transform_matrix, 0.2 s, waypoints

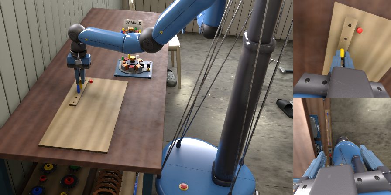R 178 -493 108, 0 0 -100, -94 -33 0, 94. L 616 156 59, 1 0 -100, -98 -19 -1, 11. Base. Camera 110 1288 783, 14 -82 -55, -98 -21 5
right matrix: 0.328 -0.945 -0.001 0.178 -0.945 -0.328 0.004 -0.493 -0.004 0.000 -1.000 0.108; gripper: 0.094
left matrix: 0.195 -0.981 0.008 0.616 -0.981 -0.195 -0.001 0.156 0.003 -0.008 -1.000 0.059; gripper: 0.011
base: 0.000 0.000 0.000

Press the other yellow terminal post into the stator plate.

right matrix: 0.336 -0.942 -0.001 0.178 -0.942 -0.336 0.003 -0.493 -0.004 0.000 -1.000 0.108
left matrix: 0.188 -0.982 0.003 0.616 -0.982 -0.188 -0.004 0.156 0.004 -0.002 -1.000 0.059; gripper: 0.000
base: 0.000 0.000 -0.001
